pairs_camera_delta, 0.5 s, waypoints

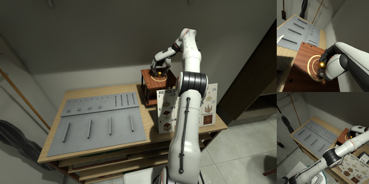R 163 -142 881, 1 74 68, -99 -11 13, 31, tips 21 41 177, 33 92 178, 8 93 178, -14 57 94, -30 56 84. Base. Camera 1568, 0 -74 -67

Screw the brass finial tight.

position x=-1 y=-2 z=-1 rotation rx=-0.3 ry=+0.1 rz=+0.1 grip=-10 thumb thumb_x=+1 thumb_y=+5 thumb_z=+0 index index_x=+0 index_y=-5 index_z=+0 middle middle_x=+1 middle_y=-6 middle_z=-1 ring ring_x=+0 ring_y=+0 ring_z=+0 little little_x=+0 little_y=+0 little_z=+0 | base forward=+0 left=+0 turn_left=+0.0
